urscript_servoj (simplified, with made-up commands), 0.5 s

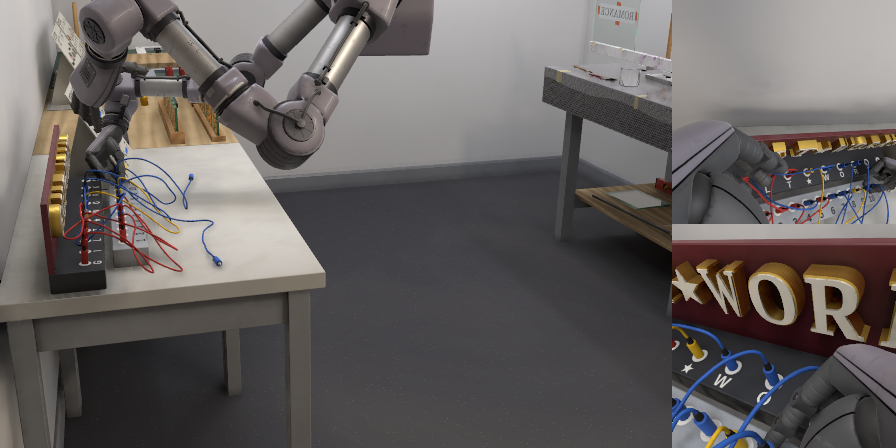R joints 39 7 52 47 -83 -11, 587 -187 76, -44 52 -73, 89 38 -26, 1, tips 14 33 125, 21 55 126, 5 44 67, -12 42 59, -27 38 54. L joints 29 38 112 84 -100 69, 498 250 369, -33 -83 -46, -84 3 55, 96, tips 15 12 123, 26 -105 124, 5 -106 125, -16 -106 122, -40 -102 103. Torso joints 586. Base. Camera 244 1759 648, -8 -94 -34, -100 9 0
right: servoj([0.6750, 0.1263, 0.9146, 0.8245, -1.4563, -0.1855])
right: rq_move(252)
right: set_thumb([0.014, 0.033, 0.125])
right: set_index([0.021, 0.055, 0.126])
right: set_middle([0.005, 0.044, 0.067])
right: set_ring([-0.012, 0.042, 0.059])
right: set_little([-0.027, 0.038, 0.054])
left: servoj([0.5110, 0.6584, 1.9466, 1.4664, -1.7509, 1.2008])
left: rq_move(0)
left: set_thumb([0.015, 0.012, 0.123])
left: set_index([0.026, -0.105, 0.124])
left: set_middle([0.005, -0.106, 0.125])
left: set_ring([-0.016, -0.106, 0.122])
left: set_little([-0.040, -0.102, 0.103])
set_torso([0.586])
set_base([0.000, 0.000, 0.0000])

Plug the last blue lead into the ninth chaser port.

right: servoj([0.6675, 0.1460, 0.8732, 0.9077, -1.3999, -0.2482])
right: rq_move(255)
right: set_thumb([0.016, 0.043, 0.122])
right: set_index([0.020, 0.045, 0.123])
right: set_middle([0.005, 0.045, 0.065])
right: set_little([-0.027, 0.039, 0.053])
